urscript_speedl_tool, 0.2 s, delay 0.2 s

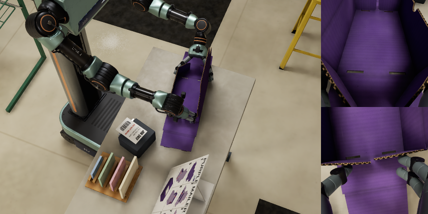R 43 1709 967, 17 94 30, 94 -7 -32, 71, tips 0 -44 145, 12 44 146, -12 43 146. L 102 1731 1197, -20 51 -84, -97 2 24, 126, tips 0 86 138, 12 -85 139, -12 -77 145. Base. Camera 1767, -3 86 51, 100 3 0

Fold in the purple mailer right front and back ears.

speedl(in_tool([-0.070, 0.005, -0.022, 0.09, 0.01, -0.17]), a=5) # right
rq_move(110) # right
set_thumb([0.000, -0.007, 0.000]) # right
set_index([0.000, 0.000, 0.000]) # right
set_middle([0.000, 0.000, 0.000]) # right
speedl(in_tool([0.000, 0.000, 0.000, 0.00, 0.00, 0.00]), a=5) # left
rq_move(0) # left
set_thumb([0.000, 0.000, 0.000]) # left
set_index([0.000, 0.000, 0.000]) # left
set_middle([0.000, 0.000, 0.000]) # left
set_base([0.000, 0.000, 0.00])
